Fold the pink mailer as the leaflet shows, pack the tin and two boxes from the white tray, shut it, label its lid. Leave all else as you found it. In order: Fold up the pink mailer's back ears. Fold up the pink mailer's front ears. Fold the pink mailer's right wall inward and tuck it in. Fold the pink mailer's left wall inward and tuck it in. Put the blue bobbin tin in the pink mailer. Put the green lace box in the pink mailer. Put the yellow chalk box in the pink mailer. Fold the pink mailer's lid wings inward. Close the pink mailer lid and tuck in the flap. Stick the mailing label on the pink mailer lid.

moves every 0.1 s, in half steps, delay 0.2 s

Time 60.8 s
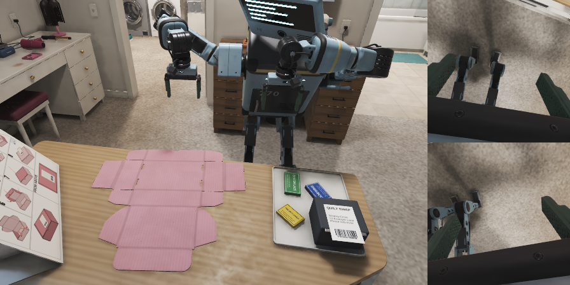C536 R470632502499600499400499508110e447579576 L560628471499600500400499508110e636587475

hold
R500496500 L500496500e498506496
R500484500e492498498 L499484502e495512492
R500470500e488492497 L499468502e492506490
R500458500e489480498 L500456500498500499500e490496494
R499446502e494470499 L500446500e488488497
R500450500497500501500e496468500 L499452502e491484499
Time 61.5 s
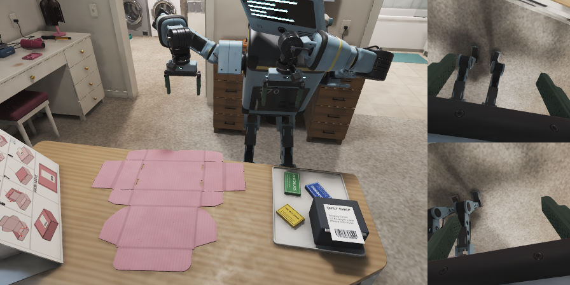C536 R470628502500600499400500508110e446578576 L560623471499600500400499508110e635588474

R500456500e496466500 L499456502e493478500
R500460500e497464498 L500458500e496474502
R500456500e498462499 L500458500e495472504
R502458501e498462499 L500460500e495476504
R500460500e497462498 L500460500e495476504
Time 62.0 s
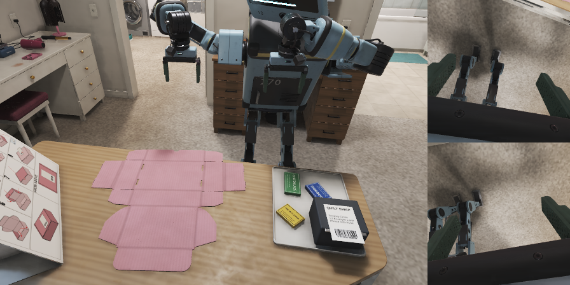C536 R470614502499600498400499508110e445569576 L560610471499600499400499508110e633583474

R500460500e497460498 L500460500e495474504
R500462500e497460498 L500462500e494476506
R500468500e495462497 L500470500e494484506
R498482499503500499500e494470494 L500482500e494496503
R499498497e497488494 L498498499e493510500
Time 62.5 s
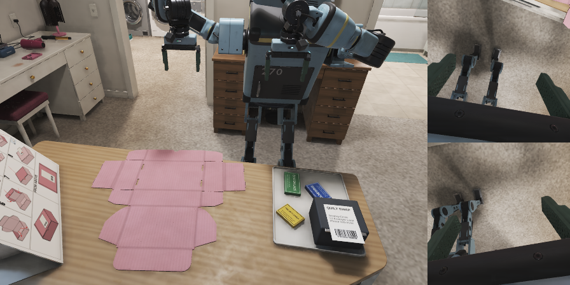C536 R470603502499600498400499508110e444559575 L560599471499600499400499508110e631576476

Re498502496 L499506497
hold
L502494501500500500500
hold
hold
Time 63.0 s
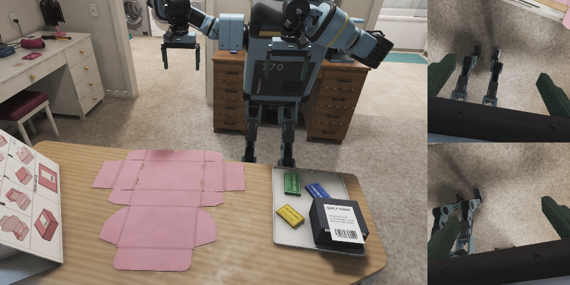C536 R470602502500600500400500508110e443555574 L560598471499600500400499508110e630576476

B501498500
B502495501
B503491501
B504488501
B506485501
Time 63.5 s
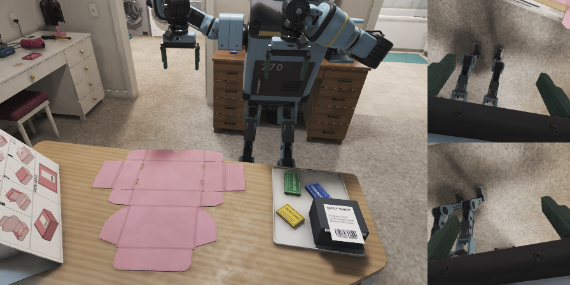C536 R469602501499600499400499507110e442555574 L559598470499600500400499508110e629576476

B507482502
L498500499 B508479502
B509476502
B510474503
B510471503
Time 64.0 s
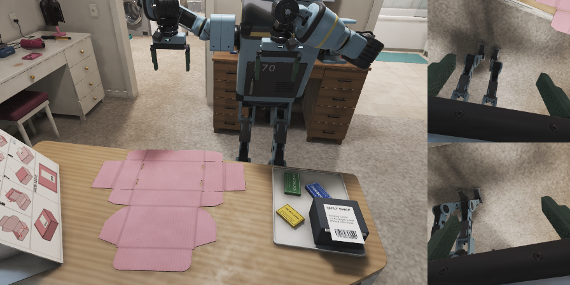C536 R460602498499600499400499507110e433555570 L550598467499600500400499507110e621576473

B511469503
B512468503
B513466503
B514464504
B514463504
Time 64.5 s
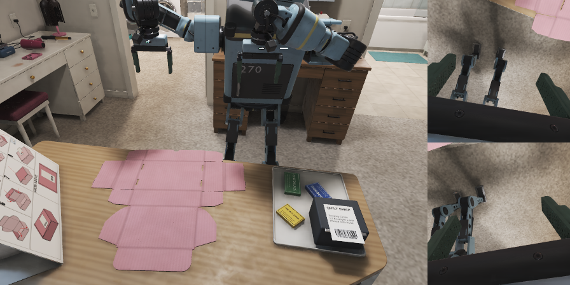C536 R444602492500600499400500506110e417555564 L534598462499600500400499506110e606576469

B514462504
B515461504
B515461504
B515460504
B514461504
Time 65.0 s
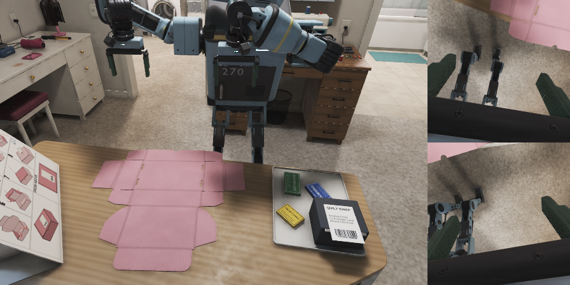C536 R424602484500600499400500504110e396555556 L514598456499600500400499505110e586576464

B514461504
B514462503
B514463503
B514465504
B513465504
